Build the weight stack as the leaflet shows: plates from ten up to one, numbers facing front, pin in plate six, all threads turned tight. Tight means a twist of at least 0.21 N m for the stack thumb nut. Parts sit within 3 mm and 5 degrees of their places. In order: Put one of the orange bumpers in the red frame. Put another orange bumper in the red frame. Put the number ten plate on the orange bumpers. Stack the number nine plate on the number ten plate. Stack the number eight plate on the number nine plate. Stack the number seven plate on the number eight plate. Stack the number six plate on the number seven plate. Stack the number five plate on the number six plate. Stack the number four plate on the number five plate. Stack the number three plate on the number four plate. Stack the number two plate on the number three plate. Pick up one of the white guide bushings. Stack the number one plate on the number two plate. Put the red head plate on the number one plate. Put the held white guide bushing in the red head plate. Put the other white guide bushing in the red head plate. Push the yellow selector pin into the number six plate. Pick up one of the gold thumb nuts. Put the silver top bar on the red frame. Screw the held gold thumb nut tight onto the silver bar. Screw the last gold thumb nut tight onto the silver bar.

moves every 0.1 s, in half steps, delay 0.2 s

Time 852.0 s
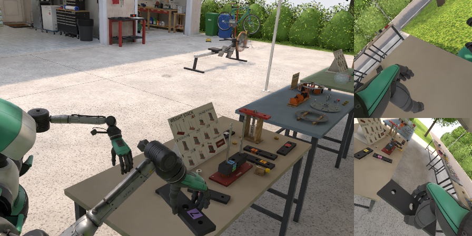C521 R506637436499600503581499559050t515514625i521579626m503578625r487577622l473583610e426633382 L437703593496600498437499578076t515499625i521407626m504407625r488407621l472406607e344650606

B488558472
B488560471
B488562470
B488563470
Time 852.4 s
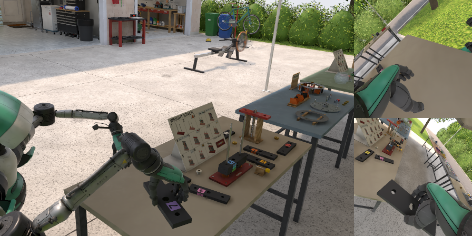C521 R494637443499600503584499554050t515514625i521579626m503578625r487577622l473583610e412633393 L436703604496600498442499582076t515499625i521407626m504407625r488407621l472406607e344650621

B488563470
Rt500539489m501487496 B487564469
B487565469
B487566468
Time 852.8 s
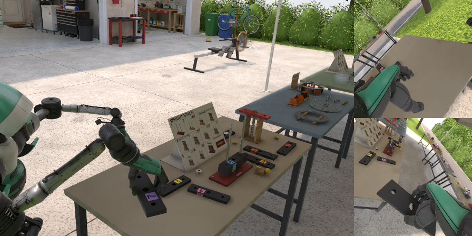C521 R478637455499600503589499545050t515514625i521579626m503578625r487577622l473583610e389633415 L435703621496600498450499587076t515499625i521407626m504407625r488407621l472406607e345650649

B487565469
B487565468
B487565469
B488565468
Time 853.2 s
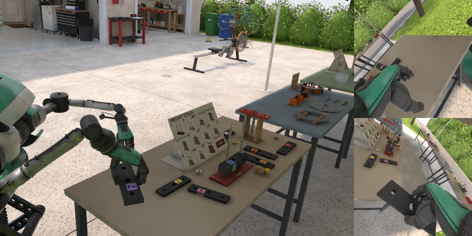C521 R463637467500600503593499537050t514513625i521579626m504578625r487577622l473583610e371633435 L435703636496600499458499591076t515499625i521407626m504407625r488407621l472406607e349650672

B487564469
B487563470
B487562471
B488561471
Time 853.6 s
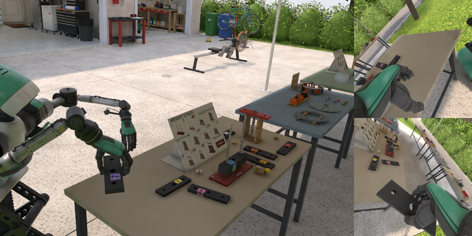C521 R451637478500600503595499530050t514513625i521579626m504578625r487577622l473583610e359633451 L437703649496600499466499594076t515499625i521407626m504407625r488407621l472406607e353650689

B489559471
B489558472
B489556473
B489554474
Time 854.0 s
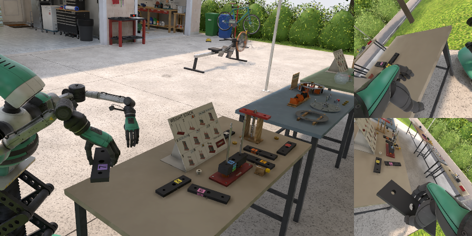C521 R440636492500600503598499522050t514513625i521579626m504578625r487577622l473583610e346633472 L440703663496600499473499596076t515499625i521407626m504407625r488407621l472406607e359650710

B490551475
B490549476
B490546478
Rt503540488 B491543479
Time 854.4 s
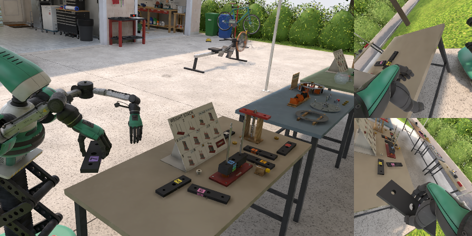C521 R431636504500600503599499514050t514513625i521579626m504578625r487577622l473583610e336633492 L444703675496600500481499598076t515499625i521407626m504407625r488407621l472406607e367650728

B492540481
B492538482
B492535483
B493531484
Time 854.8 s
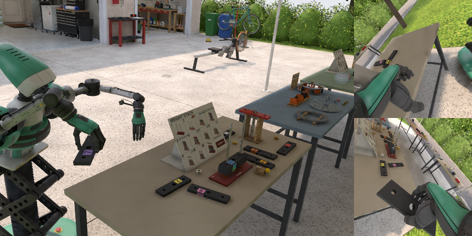C521 R424636516501600503600499508050t515513625i521579626m504578625r487577622l473583610e327633512 L448703686496600500487499599076t515499625i521407626m504407625r488407621l472406607e375650745

B494528486
B495524489
B496521490
B497517492
